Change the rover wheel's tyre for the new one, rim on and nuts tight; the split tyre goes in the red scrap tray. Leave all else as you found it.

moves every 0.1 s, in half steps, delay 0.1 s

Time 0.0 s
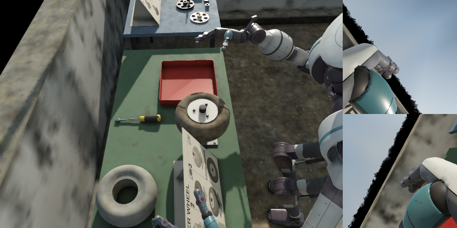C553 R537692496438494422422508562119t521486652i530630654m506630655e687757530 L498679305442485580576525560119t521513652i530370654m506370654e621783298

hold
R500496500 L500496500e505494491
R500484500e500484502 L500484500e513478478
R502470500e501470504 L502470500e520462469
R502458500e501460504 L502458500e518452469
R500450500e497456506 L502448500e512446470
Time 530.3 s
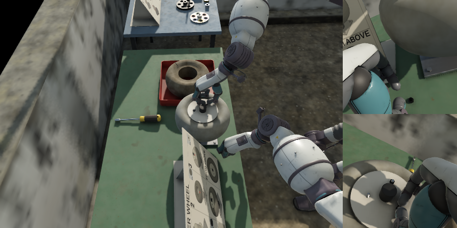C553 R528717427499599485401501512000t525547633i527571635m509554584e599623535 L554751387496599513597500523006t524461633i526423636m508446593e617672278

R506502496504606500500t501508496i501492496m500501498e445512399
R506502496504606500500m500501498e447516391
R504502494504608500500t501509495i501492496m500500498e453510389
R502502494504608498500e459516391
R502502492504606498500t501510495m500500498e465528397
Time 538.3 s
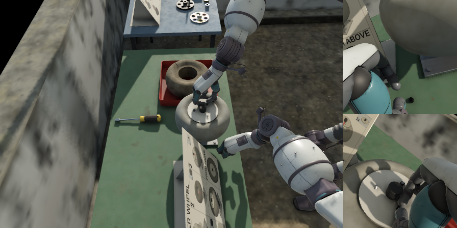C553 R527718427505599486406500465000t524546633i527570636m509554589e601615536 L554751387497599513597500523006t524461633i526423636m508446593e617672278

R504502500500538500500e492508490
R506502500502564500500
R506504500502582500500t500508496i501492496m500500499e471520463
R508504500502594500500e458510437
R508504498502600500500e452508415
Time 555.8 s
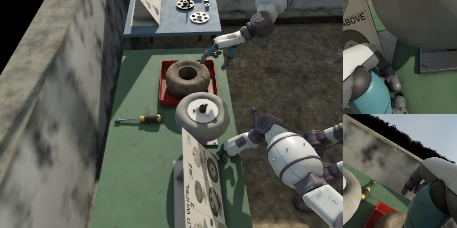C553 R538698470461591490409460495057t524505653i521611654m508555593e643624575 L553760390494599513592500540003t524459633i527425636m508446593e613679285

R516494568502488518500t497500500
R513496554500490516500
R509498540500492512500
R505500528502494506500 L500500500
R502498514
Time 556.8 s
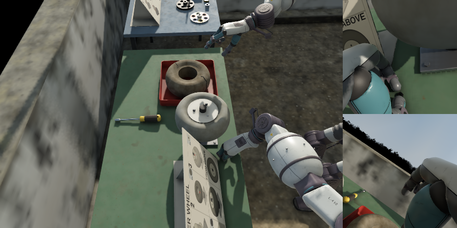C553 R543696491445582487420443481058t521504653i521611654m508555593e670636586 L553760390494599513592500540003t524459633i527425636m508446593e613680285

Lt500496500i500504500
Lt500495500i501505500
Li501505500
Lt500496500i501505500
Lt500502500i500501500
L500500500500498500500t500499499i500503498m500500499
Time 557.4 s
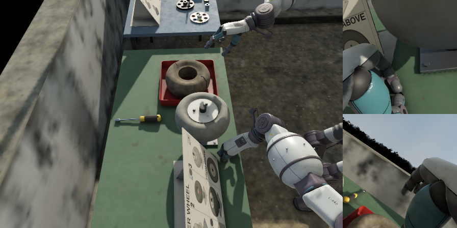C553 R543696491445582487420443481058t521504653i521611654m508555593e670636586 L553760390494599513592500540000t524454634i528430636m508446593e613680285

Lt500498498m500500497
Lt500496498i500504498m500500496
Lm500500496
Lt501495498i501505498m500500496
Lt501496498i501504498m500500496
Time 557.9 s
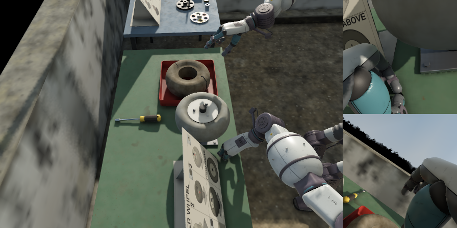C553 R543696491445582487420443481058t521504653i521611654m508555593e670636586 L553760390494599513591500541000t524455633i527431635m508446589e613680285

L500492500m500500496
L500482500m500500496
L500476500m500500496
L500472500500498500500
L500460500500496500500m500499497e494482498
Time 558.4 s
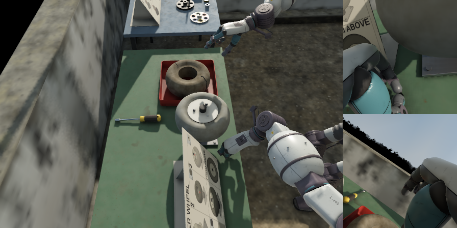C553 R543696491445582487420443481058t521504653i521611654m508555593e670636586 L553756390494599513591500541000t524455633i528431635m508446582e613679285

L500448502500496500500e490476498
L500434502500494500500e490472496
L500422502500494500500e488468498
L500406500500492500500e486462498
L500396500500490498500t501495498i501505498m500500499e484462502
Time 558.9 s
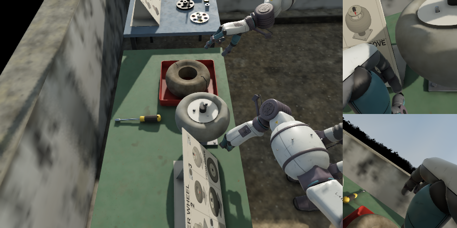C553 R543696491445582487420443481058t521504653i521611654m508555593e670636586 L553738390493599513589501546000t524455633i528431635m508445580e611672284

L496388504498486498500t501494497i501506497e474456511
L490388510498480498500t501493497e463456527
L479394523498466498500t501492497i501507496e441458556
L465406535500452498500t501491496i501508495e424440580
L453436545498442498500e415422602
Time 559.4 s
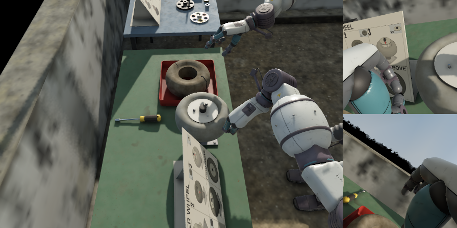C553 R543696491445582487420443481058t521504653i521611654m508555593e670636586 L551709393491599512576500565000t524455633i527431636m508445579e602661290

L447466549498436500500i502508496e419422614
L445490552498436500500e429422618
L447500549498438498500e441424618
R500498500 L451502543498444500500e455438609
L459508537498452500500e468458591
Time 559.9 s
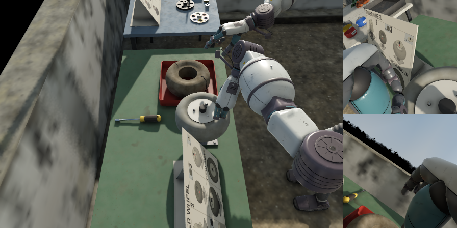C553 R543696491445582487420443481058t521504653i521611654m508555593e670636586 L537703405487599505528499596000t525454633i528431636m508445579e583641318

L469522529498464500500e480472569
L479532521500476500500e485484554
L490534510500488500500e493490530
L496528502e498492510
Le500492502
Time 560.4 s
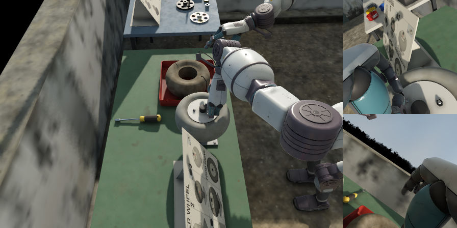C553 R543696491445582487420443481058t521504653i521611654m508555593e670636586 L530710411486599500503500600000t525454633i528431636m508445579e578634336

L502504500t500493497i500507496
Lt500496498i500505497m500499499
L500500500t500497498i500504497
Li501504498m501500500
Lm500501501
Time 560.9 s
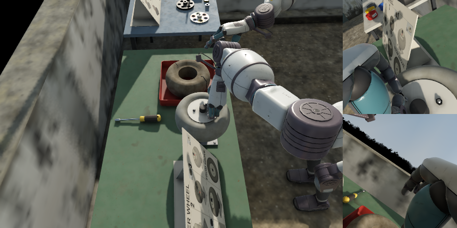C553 R543696491445582487420443481058t521504653i521611654m508555593e670636586 L530711411486599500504500600000t524455633i527431636m508444578e578633336

L498504500
L496512500e498494508
L496516500e498486510
L498512500t501496498e498486510
L500508500e500486504
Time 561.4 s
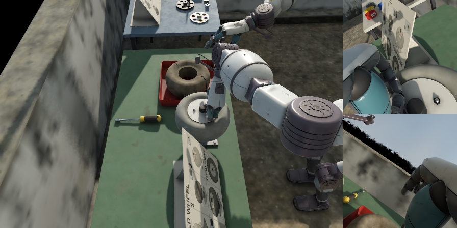C553 R543696491445582487420443481058t521504653i521611654m508555593e670636586 L529714411486599500504500600000t524455633i528431636m508445579e577632338

L500504500
hold
L500500500500498500500
hold
hold
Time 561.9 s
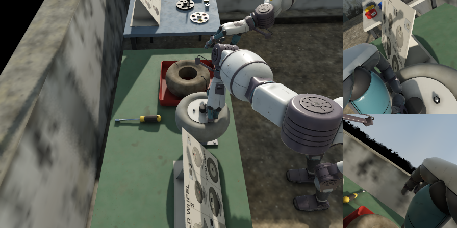C553 R543696491445582487420443481058t521504653i521611654m508555593e670636586 L530715411486599500503500600000t524455633i528431636m508445579e577630338

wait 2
L500502500e500494502
L500504500e500484506
L500504500e500480508
L500504500e500480508
hold
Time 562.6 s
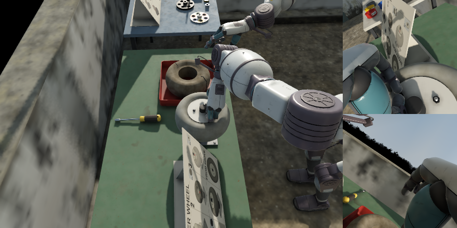C553 R543696491445582487420443481058t521504653i521611654m508555593e670636586 L530715411486599500503500600000t524455633i528431636m508445579e577628340

L500504500
hold
L500504500
L500504500
L500500500
Lt500496498i501505497
hold
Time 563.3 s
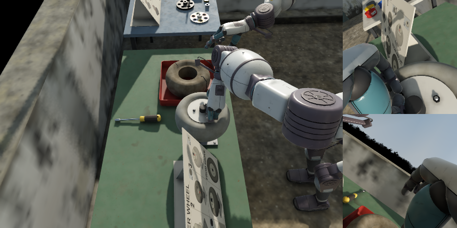C553 R543696491445582487420443481058t521504653i521611654m508555593e670636586 L530716411486599500503500600000t525455633i528431636m508445579e577627340

hold
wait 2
L498500498500546500500t500496499i500504498m500499499
L496502496500590500500e520466433
L496502494502604500500t501496498i501506497e530458413
L496502494502606500500t501494498
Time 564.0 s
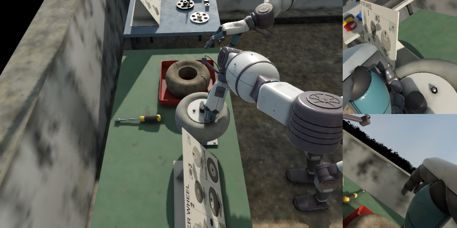C553 R543696491445582487420443481058t521504653i521611654m508555593e670636586 L529716411487599503526500597000t524455633i527430636m508444579e579623333

L494502494502608500500t501493497i501507496e543476397
L494502496502606500500t501492496i502508496
L492502498502606500500t501491496e549492403
L492502498504604500500i502509495e548490417
L494502500504594500500e538490439
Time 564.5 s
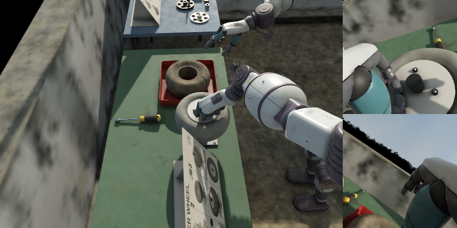C553 R543696491445582487420443481058t521504653i521611654m508555593e670636586 L528716410496599512595500530000t524455633i528431635m508444578e590617308

L496502502504582500500
L496502502504568500500e516464490
L496500500504538500500
hold
hold
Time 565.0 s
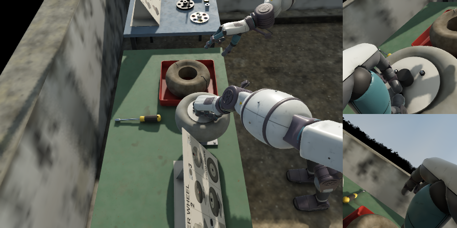C553 R543696491445582487420443481058t521504653i521611654m508555593e670636586 L527716410506599512589500454000t524455634i528431635m508444578e596610301

hold
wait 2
L498502502
hold
hold
Li501507496
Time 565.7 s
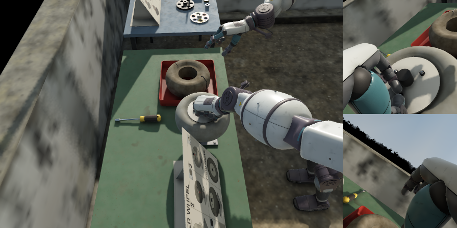C553 R543696491445582487420443481058t521504653i521611654m508555593e670636586 L527716410507599513589500455000t524455634i528431635m508444578e596610301

L500502504500494500500t500496498i500503498e500524490
L504504502498466500500t500501500i501500500e497566478
Re500498500 L504502500500436500500i500499500e492574488
L504502500500418502500i500499500
L504502502498406502500t500502500i499499500e463520553
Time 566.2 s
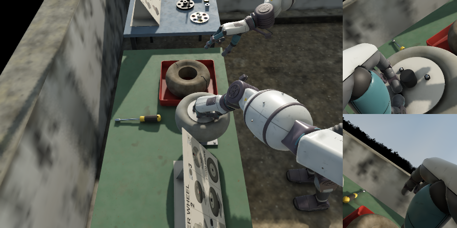C553 R543696491445582487420443481058t521504653i521611654m508555593e670636586 L528717410504599514598499478000t524455633i528430635m508444578e595620298

L506502504498400500500t500503500i500498500
L506500506498396500500t501503500i500498500e449508595
L506504504496394500500t500501500i500497500m500501505
L504500506494392500500t500499500m500501507e451508615
L506500508496392498500m500500507e457510617
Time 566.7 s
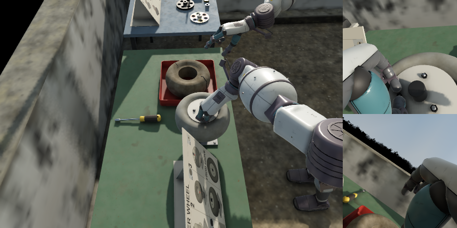C553 R543696491445582487420443481058t521504653i521611654m508555593e670636586 L528717410491599513576499565002t524459634i527428635m508444579e585626317

L506500508496392498500m500500508e465520609
L504502508496410498500m500500507e476502591
L502500504496452498500m500501506e488488558
hold
L500498498498498498500
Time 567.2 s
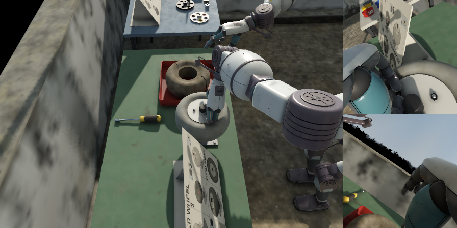C553 R543696491445582487420443481058t521504653i521611654m508555593e670636586 L529717411485599501504499600001t523457634i527426635m508445592e577627339

hold
Lt501497500i500503500
Lt501495500i500505500
L500500498i500505500
Lt501495500i500500499
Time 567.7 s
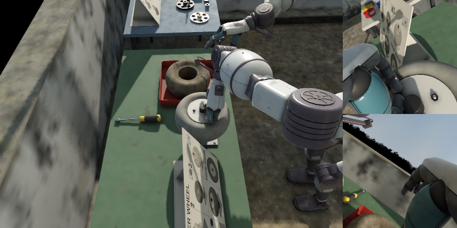C553 R543696491445582487420443481058t521504653i521611654m508555593e670636586 L529717411486599501504500600000t524455634i527429636m508446592e577627340

Lt500499499i500501499
Lt501497497i501503498m500500499
Lm500500497
L500502500500502500500t501497498i501504499m500500496
L498500500t501496498m500500496
Lt501495498i500504498m500500496
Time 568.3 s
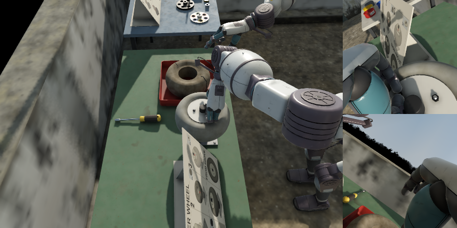C553 R543696491445582487420443481058t521504653i521611654m508555593e670636586 L529717411486599501504500600000t524455633i528430635m509445590e577627340

L498502498500516500500i500505498m500500496
L498502496500556500500t502494497e511476464
L496502494500588500500t502493497i501506497m500500497
L496502494500602500500i501507497e530468413
L494502494502606500500e537466405
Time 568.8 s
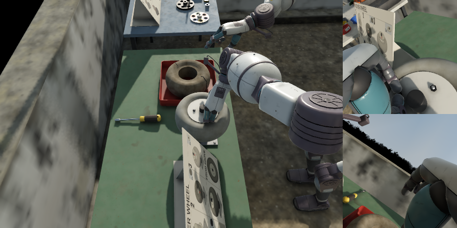C553 R543696491445582487420443481058t521504653i521611654m508555593e670636586 L529716411487599505541500591000t523455633i527430635m509445584e580622332

L492502496502606500500t502492496i501508496m500499498
L492502496502606500500e549488395
L492502498502608500500t503490496m500499497e551492401
L494502500502602500500t503489495i502508495e546496419
L494502500502590500500e535488447
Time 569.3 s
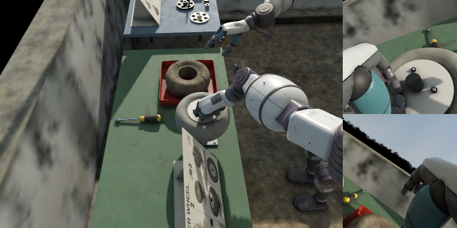C553 R543696491445582487420443481058t521504653i521611654m508555593e670636586 L528717410498599512599500515000t523455633i527431635m509444581e591616307

L496502502504580498500e521472477
L496502502504558498500e512464496
L496500502504528500500
Lt502490496m500500499
hold
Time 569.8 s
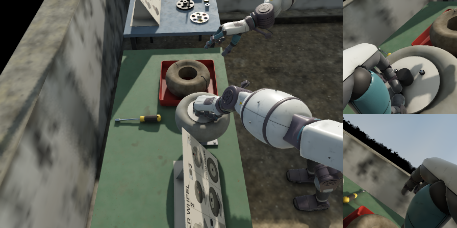C553 R543696491445582487420443481058t521504653i521611654m508555593e670636586 L528717410507599512589500455000t524455633i528430635m509444580e596610301

hold
Lt501495498i501505498
L500502502500494500500t500500499i500501500m500500501e500520492
L502502502498466500500t500501500i500499500e497566478
Re500498500 L504502500500436500500t500501500e492578486
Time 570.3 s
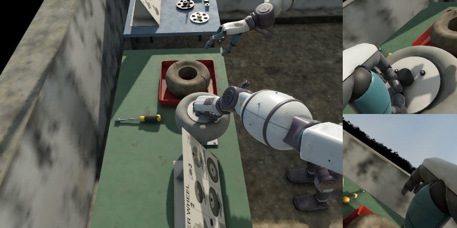C553 R543696491445582487420443481058t521504653i521611654m508555593e670636586 L528717410506599512590500456000t525455634i528431635m509444579e596612300

L504502498500416500500t500502500i500498500
L504500502498406502500i500498500e463520553
L506500506498400502500i500497500m500501502e452508581
L506500506498396502500i499498500m500501506
L506502506496392500500m500500507e447518608
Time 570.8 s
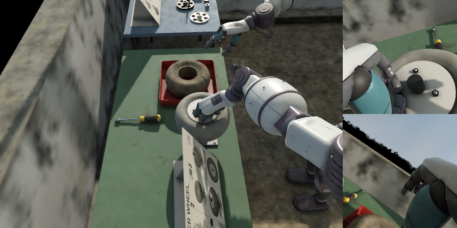C553 R543696491445582487420443481058t521504653i521611654m508555593e670635585 L528716410495599514592499540000t524457633i528427635m509445581e590623307

L506502506496392498500m500500508e451504617
L506500508496394498500m500500506e457512617
L504498508494392498500m500500503e465520609
L504502508494408498500m500500502e475502597
L500496506496450498500m500500502e488484560
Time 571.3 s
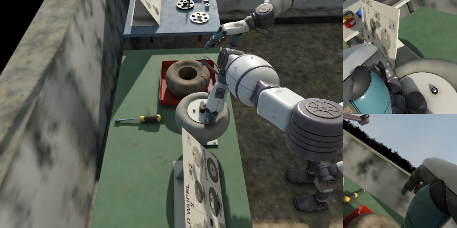C553 R543696491445582487420443481058t521504653i521611654m508555593e670636585 L529717411486599504516499599001t524457633i527427635m509445590e579628333

L502498502
hold
hold
Lt500497500i500502500m500500501
L500502500t500495500i500505500
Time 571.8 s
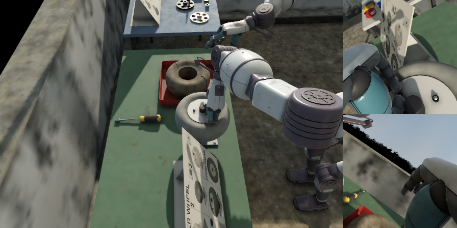C553 R543696491445582487420443481058t521504653i521611654m508555593e670636585 L529716411486599501503500600001t524457633i527427635m509445592e577626340

L500502500500502500500
Lt501496500i501505500
Lt501499499i500502499
Lt501497498i501503498m500500497
Lm500500496
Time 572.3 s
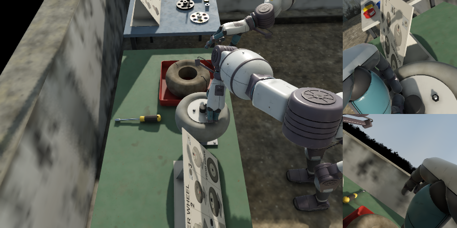C553 R543696491445582487420443481058t521504653i521611654m508555593e670636586 L529716411486599501504500600000t524454634i527430636m509445593e577626340

L500502500500502500500t501495498i501504499
Li501505498m500500496
L500500500500508500500t501494498m500500496
L498502498500542500500
L496502494500580500500t501493497i500506497m500500497e518470439
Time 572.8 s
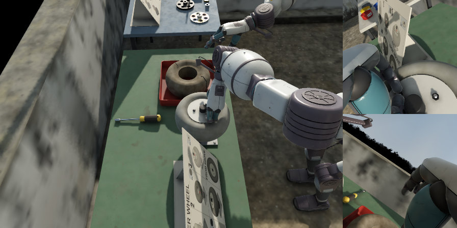C553 R543696491445582487420443481058t521504653i521611654m508555593e670636586 L529717411486599502511500599000t523454634i528430636m509445586e577626340

L496502492500600500500e528462419
L494502494500606500500t502492496i501508496m500500497e535466405
L494502494502606500500e541478397
L492502496502606500500e547486395
L492502498502608500500t503490495i502509496m500499498e551492397
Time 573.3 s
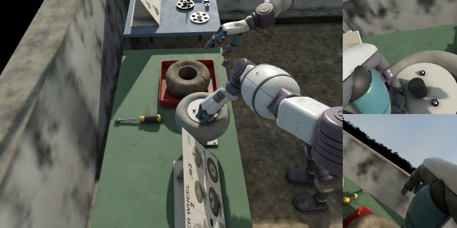C553 R543696491445582487420443481058t521504653i521611654m508555593e670636586 L529717410494599511587500549000t523454634i527430635m509445583e585618319

L492502498504606500500e548496415
L494502500504594500500t503489494i502509495m500499497e538490439
L496502502502582498500
L496502502502568500500e514468492
L498502502504538500500
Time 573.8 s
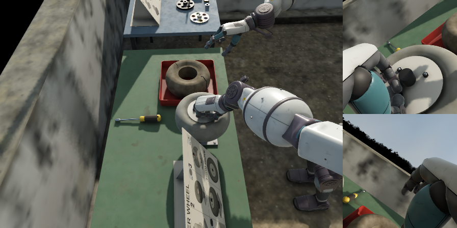C553 R543696491445582487420443481058t521504653i521611654m508555593e670636586 L528717410506599511593499464000t523454633i528430635m509444580e595614301

hold
hold
L500500500
hold
hold
hold
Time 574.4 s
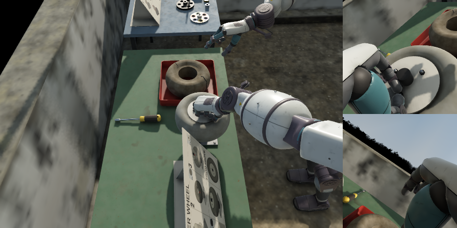C553 R543696491445582487420443481058t521504653i521611654m508555593e670636585 L528717410507599512589499455000t524454633i528430635m509444579e596610301

hold
Lt501494498i501505498e500510496
L502502502500494500500t499500500i500501500e502526486
L504504502500466500500t500501500i500499500e497566478
L504502500500436500500e492574490
L504502498498418502500t501502500i500498500
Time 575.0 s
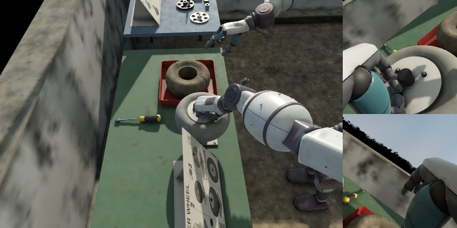C553 R543696491445582487420443481058t521504653i521611654m508555593e670636585 L528717410505599513596499471000t523455634i528429635m509444579e596617298

L506500500498408502500t500502500e465518551
L506500504498400502500t500502500i500498500
L506500506496396502500i499498500m500501503e447512598
L506504506496394500500m500502508e447514607
L504500506496392500500m500502509e451500619
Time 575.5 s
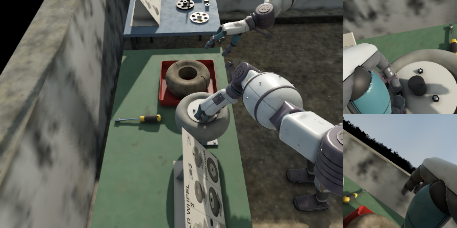C553 R543696491445582487420443481058t521504653i521611654m508555593e670636585 L529717410492599513582499558001t524457634i527427635m509445581e587626311

L504498508496392498500m500500509
L504500508494394498500e465524609
L502502506494410498500m500500503e477498593
L500498506496450498500m500500502
hold
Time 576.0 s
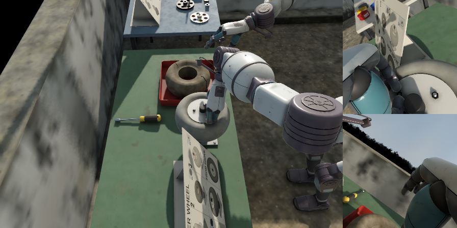C553 R543696491445582487420443481058t521504653i521611654m508555593e670635585 L529717411486599501506499600001t524457634i527426636m509446591e578628338

Lt501500500
hold
hold
Lt501499500i500501500
L500500500t501495500i501505500
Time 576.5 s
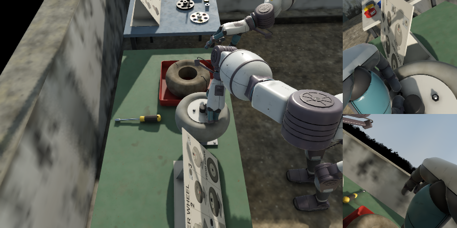C553 R543696491445582487420443481058t521504653i521611654m508555593e670635585 L529717411487599500503500600001t524457634i527426636m509446592e577628340

L500500498500502502500t500495500
Lt500495500i501505500
Lt500500499i500501499
Lt501497497i501503497m500500499
Li500503498m500500497
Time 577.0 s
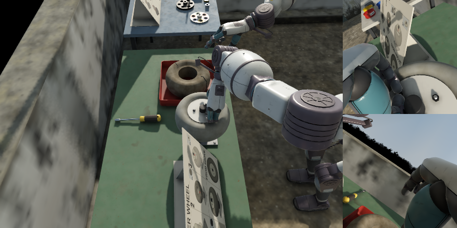C553 R543696491445582487420443481058t521504653i521611654m508555593e670635585 L529717411486599500504500600000t524455634i527430636m509446592e577628340

L500502500500502498500t501495498i501504499m500500496
Li500504499m500500496
L500500500500508500500t501494498i501505499m500500496
L498502498500542500500i501505498m500500496e509476470
L496502496500580500500t501493496i501506497
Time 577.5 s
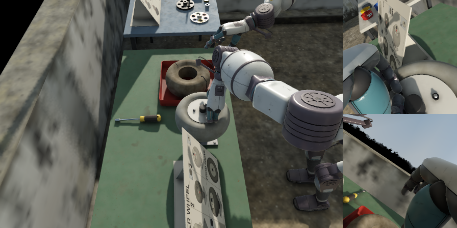C553 R543696491445582487420443481058t521504653i521611654m508555593e670635585 L529717411486599501511500599000t524454634i527430636m509446587e577627339

L496502494500600500500m500500497e528462417
L494502494502606500500e536464407
L494502496502606500500t502491496i501507497m500499497
L494502496502606500500e547486395
L494502498502606500500t503490495i502508496m500499498e551488399
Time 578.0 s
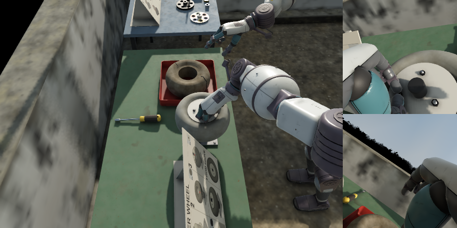C553 R543696491445582487420443481058t521504653i521611654m508555593e670636585 L529717410494599511587500549000t523455633i527431635m509445582e585619318

L494502500504606500500e550490413
L494502500504594500500t503489494i502509495m500500498
L496502502502582500500e525486465
L496502502502568500500e512460498
L498502502504538500500
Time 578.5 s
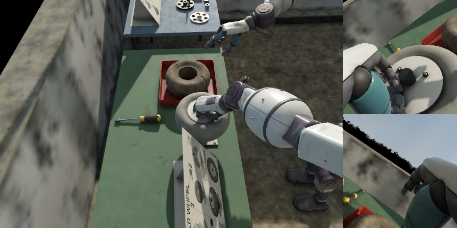C553 R543696491445582487420443481058t521504653i521611654m508555593e670636586 L528717410505599511593500464000t523454633i528430635m509444580e595614300

hold
hold
hold
Lt502493497i501506497m500500499
L502502502500494500500t500498499i500502499m500500499e500520492
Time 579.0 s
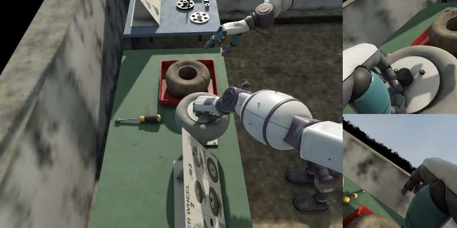C553 R543696491445582487420443481058t521504653i521611654m508555593e670636585 L528717410506599512589500455000t524454633i528430635m509445580e596611301

L504504502498466498500t500501500i500499500m500500501e497566478
Re500500500 L506502500500436500500m500500501e492578486
L506502498500418502500t500502500i500499500
L504500500498406502500t500502500i500499500e463524553
L506500504498398500500t500502500i500498500e452510579
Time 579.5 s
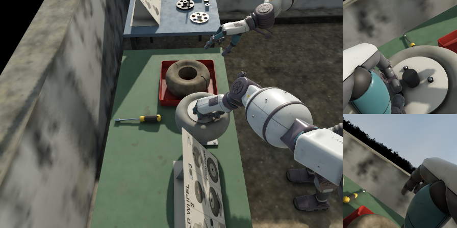C553 R543696491445582487420443481058t521504653i521611654m508555593e670635586 L528717410501599514600499494000t524455633i528429635m509445580e594623299

L506500506498396500500e449508595
L506502506496394500500m500501506
L504500506494392500500i499499500m500501509e449508621
L504502508494392498500m500501509e455510621
L502498510494392500500m500500507e465520609
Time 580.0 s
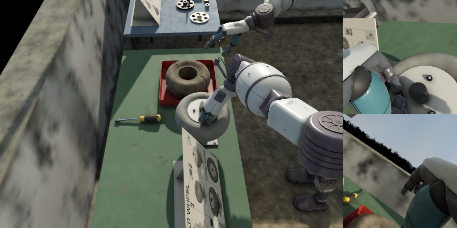C553 R543696491445582487420443481058t521504653i521611654m508555593e670635585 L529717410488599509553498585000t524457633i527426635m509446587e582627322

L502498508496410498500e476502591
L500498504496452498500e489484554
Lm500500501
L502498498498496500500t501500500
hold
